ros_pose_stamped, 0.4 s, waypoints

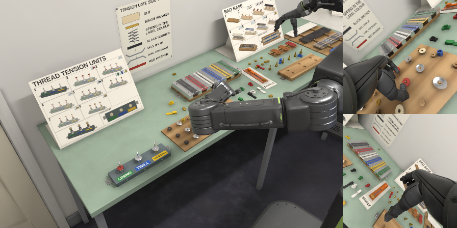R 442 -359 291, 0 0 -100, 100 0 0, 81, tips 13 -10 103, 18 89 104, 3 90 105, -11 90 102, -24 88 86. L 523 39 44, -4 -13 -99, -95 32 0, 18, tips 14 -18 90, 14 -61 92, 5 -37 62, -8 -33 56, -18 -33 50. Base. Camera -96 911 933, 54 -53 -65, -72 -69 -4
right_pose: {position: {x: 0.4417, y: -0.3591, z: 0.2908}, orientation: {x: -0.707, y: -0.707, z: 0.000, w: 0.002}}
right_gripper: {position: 0.0806}
right_thumb: {thumb_x: 0.0125, thumb_y: -0.0104, thumb_z: 0.1033}
right_index: {index_x: 0.0177, index_y: 0.0890, index_z: 0.1043}
right_middle: {middle_x: 0.0033, middle_y: 0.0896, middle_z: 0.1053}
right_ring: {ring_x: -0.0105, ring_y: 0.0899, ring_z: 0.1022}
right_little: {little_x: -0.0237, little_y: 0.0878, little_z: 0.0858}
left_pose: {position: {x: 0.5226, y: 0.0395, z: 0.0442}, orientation: {x: 0.582, y: -0.811, z: 0.039, w: 0.054}}
left_gripper: {position: 0.0184}
left_thumb: {thumb_x: 0.0136, thumb_y: -0.0177, thumb_z: 0.0904}
left_index: {index_x: 0.0140, index_y: -0.0608, index_z: 0.0916}
left_middle: {middle_x: 0.0053, middle_y: -0.0366, middle_z: 0.0622}
left_ring: {ring_x: -0.0083, ring_y: -0.0334, ring_z: 0.0558}
left_little: {little_x: -0.0181, little_y: -0.0326, little_z: 0.0500}
base: {forward: 0.0000, left: 0.0000, turn_left: 0.000}

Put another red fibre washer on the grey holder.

right_pose: {position: {x: 0.4418, y: -0.3591, z: 0.2907}, orientation: {x: -0.707, y: -0.707, z: 0.000, w: 0.001}}
left_pose: {position: {x: 0.5234, y: 0.0391, z: 0.0144}, orientation: {x: 0.583, y: -0.810, z: 0.039, w: 0.055}}
left_gripper: {position: 0.0182}
left_thumb: {thumb_x: 0.0137, thumb_y: -0.0176, thumb_z: 0.0904}
left_index: {index_x: 0.0140, index_y: -0.0608, index_z: 0.0915}
left_middle: {middle_x: 0.0053, middle_y: -0.0366, middle_z: 0.0620}
left_ring: {ring_x: -0.0083, ring_y: -0.0338, ring_z: 0.0553}
left_little: {little_x: -0.0179, little_y: -0.0326, little_z: 0.0500}
base: {forward: -0.0001, left: -0.0001, turn_left: 0.000}
